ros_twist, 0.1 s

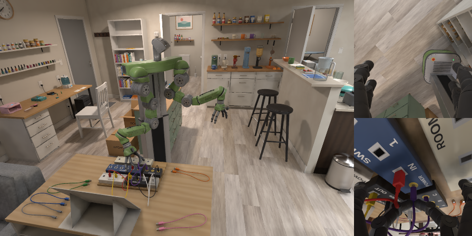R 267 -394 859, 50 11 -86, -22 98 -1, 126, tips 18 -83 143, 18 82 143, -18 9 143, -18 -8 144. L 363 385 1023, 0 0 -100, 0 -100 0, 126, tips 18 74 147, 18 -74 147, -18 -74 147, -18 74 147. Base. Camera 1382 -831 1775, -73 54 -43, 61 79 -4

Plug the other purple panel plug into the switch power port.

right_twist: {linear: {x: -0.001, y: 0.004, z: -0.026}, angular: {x: 0.00, y: 0.00, z: 0.00}}
right_gripper: {position: 0.126}
right_thumb: {thumb_x: 0.000, thumb_y: 0.000, thumb_z: 0.000}
right_index: {index_x: 0.000, index_y: 0.000, index_z: 0.000}
right_middle: {middle_x: 0.000, middle_y: 0.000, middle_z: 0.000}
right_ring: {ring_x: 0.000, ring_y: 0.000, ring_z: 0.000}
left_twist: {linear: {x: -0.003, y: 0.004, z: 0.000}, angular: {x: 0.00, y: 0.00, z: 0.00}}
left_gripper: {position: 0.126}
left_thumb: {thumb_x: 0.000, thumb_y: 0.000, thumb_z: 0.000}
left_index: {index_x: 0.000, index_y: 0.000, index_z: 0.000}
left_middle: {middle_x: 0.000, middle_y: 0.000, middle_z: 0.000}
left_ring: {ring_x: 0.000, ring_y: 0.000, ring_z: 0.000}
cmd_vel: {linear: {x: 0.000, y: 0.000}, angular: {z: 0.00}}
